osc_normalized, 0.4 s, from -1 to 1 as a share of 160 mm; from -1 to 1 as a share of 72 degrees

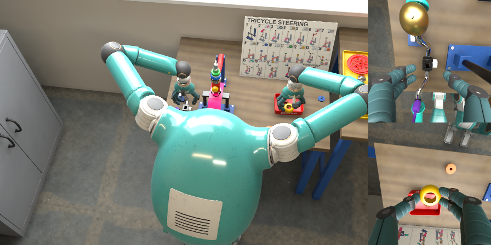R 451 -236 138, 0 0 -100, -28 96 0, 35, tips 0 -26 145, 12 26 147, -12 25 146. L 398 225 84, 0 0 -100, 13 -99 0, 53, tips 0 36 146, 12 -35 147, -12 -34 147. Base. Camera -630 -194 1704, 48 21 -85, 29 -95 -7

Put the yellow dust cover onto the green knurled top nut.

[0.003, 0.104, 0.608, 0.000, 0.000, 0.000, 0.69, 0.000, 0.006, 0.000, 0.000, -0.007, 0.001, 0.000, -0.013, -0.006, 0.000, 0.000, 0.000, 0.000, 0.000, 0.000, 0.15, 0.000, 0.000, 0.000, 0.000, 0.000, 0.000, 0.000, 0.000, 0.000, 0.000, 0.000, 0.000]
